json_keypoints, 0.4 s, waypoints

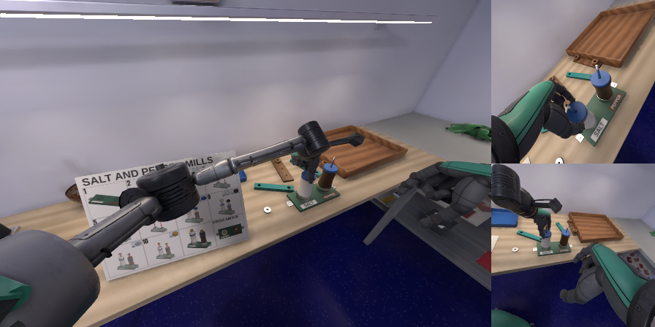R 400 -257 241, 0 33 -94, 100 -1 0, 44, tips 15 7 124, 15 87 125, 6 44 74, -10 40 66, -21 39 59. L 590 -92 132, 1 -18 -98, -99 -12 1, 30, tips 15 -15 125, 16 -75 126, 6 -45 63, -10 -43 56, -22 -42 51. Base. Camera 122 19 507, 77 19 -60, 22 -98 -2
{"right": {"points": [399.7, -297.3, 354.2, 367.7, -257.0, 241.2, 431.5, -257.5, 241.0], "thumb": [15.1, 6.6, 124.3], "index": [14.9, 87.1, 125.3], "middle": [6.5, 43.6, 74.1], "ring": [-9.7, 40.0, 66.0], "little": [-21.0, 39.2, 59.4]}, "left": {"points": [588.3, -71.3, 249.8, 564.7, -95.5, 132.0, 614.4, -89.4, 131.4], "thumb": [15.3, -15.2, 124.5], "index": [15.7, -75.1, 125.6], "middle": [6.4, -45.4, 62.7], "ring": [-10.3, -43.1, 55.6], "little": [-21.9, -41.8, 50.5]}, "base": [0.0, 0.0, 0.000]}

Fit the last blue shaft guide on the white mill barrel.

{"right": {"points": [398.6, -272.9, 383.6, 366.6, -232.7, 270.6, 430.2, -233.1, 270.3], "thumb": [15.1, 6.9, 124.3], "index": [14.9, 87.4, 125.3], "middle": [5.7, 43.2, 74.3], "ring": [-9.7, 40.0, 66.2], "little": [-21.4, 39.2, 59.0]}, "left": {"points": [587.1, -58.9, 262.0, 559.5, -83.7, 144.2, 617.1, -76.6, 143.6], "thumb": [15.3, -9.6, 124.6], "index": [15.6, -82.4, 125.6], "middle": [6.4, -43.4, 69.7], "ring": [-10.3, -42.1, 59.6], "little": [-22.0, -40.8, 53.5]}, "base": [0.1, -0.1, 0.000]}
